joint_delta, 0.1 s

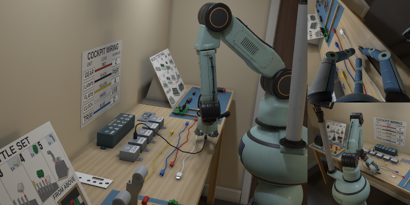R joints -26 42 144 -79 49 12, 261 -66 40, 9 -76 -64, -9 64 -77, 22, tips 0 -19 147, 17 10 147, -17 10 147. Torso joints 319. Base. Camera 95 1558 636, 24 -93 -29, -96 -27 7

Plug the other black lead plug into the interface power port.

R517532501442501549501t500499500i501500500m500500500 B500500500
